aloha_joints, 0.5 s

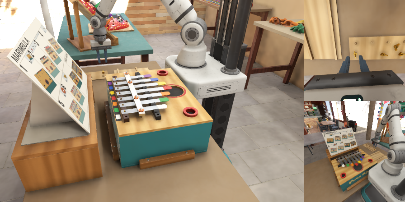R joints 36 38 108 0 34 -126, 479 -300 95, 0 1 -100, 100 1 0, 28. Torso joints 485. Base. Camera 593 983 609, -27 -80 -53, -95 31 1
[0.622, 0.671, 1.877, 0.005, 0.600, -2.206, 0.25, 0.485, 0.000, 0.000, 0.000]

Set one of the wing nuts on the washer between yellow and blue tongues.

[0.640, 0.765, 1.841, -0.006, 0.536, -2.274, 0.25, 0.485, 0.000, 0.000, 0.000]
